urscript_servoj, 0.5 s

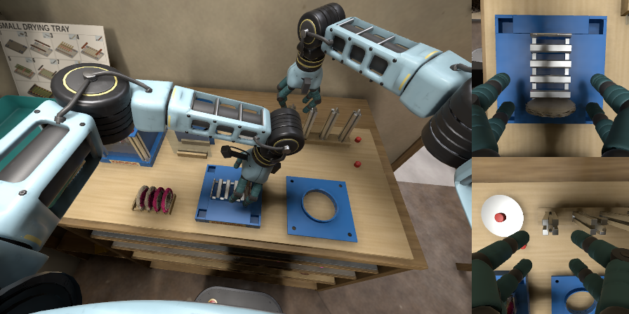R joints 94 12 -96 51 -89 82 -52, 634 -101 1052, 14 0 -99, 1 -100 0, 43, tips 19 -30 131, 19 30 131, -19 30 131, -19 -30 131. L joints 89 7 -105 92 -93 95 85, 405 29 962, 0 34 -94, 100 1 0, 85, tips 19 51 131, 19 -51 131, -19 -51 131, -19 51 131. Torso joints 772. Base. Head 7 54. Camera 128 8 1463, 58 7 -81, 13 -99 0
servoj([1.6429, 0.2107, -1.6786, 0.8841, -1.5461, 1.4335, -0.9055]) # right
rq_move(156) # right
set_thumb([0.019, -0.030, 0.131]) # right
set_index([0.019, 0.030, 0.131]) # right
set_middle([-0.019, 0.030, 0.131]) # right
set_ring([-0.019, -0.030, 0.131]) # right
servoj([1.5614, 0.1256, -1.8365, 1.5976, -1.6213, 1.6505, 1.4906]) # left
rq_move(60) # left
set_thumb([0.019, 0.051, 0.131]) # left
set_index([0.019, -0.051, 0.131]) # left
set_middle([-0.019, -0.051, 0.131]) # left
set_ring([-0.019, 0.051, 0.131]) # left
set_torso([0.772])
set_base([0.000, 0.000, 0.0000])
set_head([0.1260, 0.9423])

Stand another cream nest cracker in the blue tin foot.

servoj([1.6430, 0.2117, -1.6787, 0.8855, -1.5462, 1.4334, -0.9051]) # right
rq_move(155) # right
set_thumb([0.019, -0.031, 0.131]) # right
servoj([1.6612, 0.6000, -1.8758, 2.0399, -1.6649, 1.6568, 1.4513]) # left
rq_move(58) # left
set_index([0.019, -0.052, 0.131]) # left
set_ring([-0.019, 0.051, 0.132]) # left
